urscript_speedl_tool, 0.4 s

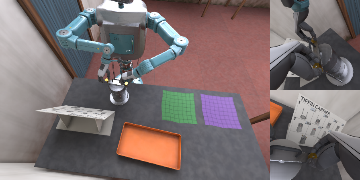R -194 732 522, 11 99 -2, -64 5 -77, 16, tips 16 31 124, 21 61 124, 3 63 124. L -48 731 500, -9 100 2, 100 9 4, 16, tips 15 -33 123, 21 -63 124, 4 -65 125. Base. Camera 965, 1 86 51, 100 -2 0

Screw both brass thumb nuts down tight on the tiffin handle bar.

speedl(in_tool([-0.002, 0.001, 0.001, 0.01, 0.00, 1.92]), a=5) # right
rq_move(252) # right
set_thumb([0.000, 0.000, 0.000]) # right
set_index([0.000, 0.000, 0.000]) # right
set_middle([0.000, 0.000, 0.000]) # right
speedl(in_tool([-0.001, 0.003, 0.001, 0.00, 0.00, 1.93]), a=5) # left
rq_move(253) # left
set_thumb([0.000, 0.000, 0.000]) # left
set_index([0.000, 0.000, 0.000]) # left
set_middle([0.000, 0.000, 0.000]) # left
set_base([0.000, 0.000, 0.000])
